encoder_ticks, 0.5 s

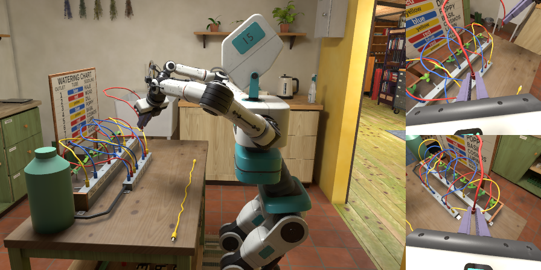R joints 130 55 -115 76 125 -67 -15, 607 -297 254, 47 42 -77, 56 -82 -11, 12. L joints 133 42 -116 101 122 -44 9, 543 62 246, 43 -57 -70, -71 -69 12, 12. Torso joints 235. Base. Camera 242 1375 570, 3 -96 -27, -100 -4 1
3523,2670,743,2918,3468,1285,1883,12,3561,2527,732,3202,3434,1548,2145,12,235,0,0,2048

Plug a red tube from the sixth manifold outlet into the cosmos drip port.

3459,2579,715,2924,3437,1486,2006,0,3583,2344,605,3233,3207,1798,2507,0,235,0,0,2048
